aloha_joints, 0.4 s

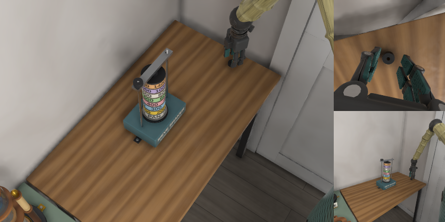R joints 140 39 -30 102 -14 -26 103, 533 -706 51, -1 -1 -100, -68 73 0, 48. Torso joints 609. Camera 444 425 1458, 16 -49 -86, -95 -32 0
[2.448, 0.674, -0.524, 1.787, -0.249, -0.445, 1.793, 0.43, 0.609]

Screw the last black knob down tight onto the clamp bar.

[2.397, 0.690, -0.499, 1.776, -0.242, -0.404, 1.789, 0.19, 0.609]
